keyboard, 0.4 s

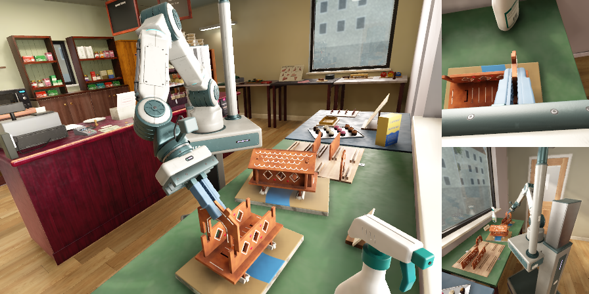R -32 261 376, 53 72 -45, -65 0 -76, 5. Base. Camera 431, -3 34 94, 100 10 0

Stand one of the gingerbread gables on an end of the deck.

> f33 z15
